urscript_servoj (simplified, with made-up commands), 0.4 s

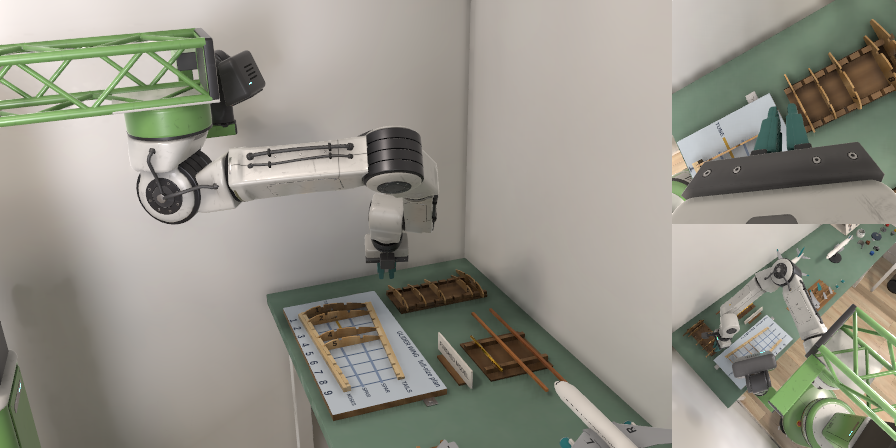R joints 29 100 -129 101 -78 21 -13, 781 201 93, 15 48 -87, 95 -31 0, 13. Torso joints 445. Base. Camera 282 -1172 841, 25 89 -39, 96 -29 -5
servoj([0.5103, 1.7478, -2.2477, 1.7598, -1.3539, 0.3580, -0.2193])
rq_move(220)
set_torso([0.445])
set_base([0.000, 0.000, 0.0000])

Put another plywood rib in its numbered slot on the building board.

servoj([0.6059, 1.4018, -1.9965, 1.5062, -1.1914, 0.6698, -0.9261])
set_base([0.000, 0.000, 0.0001])
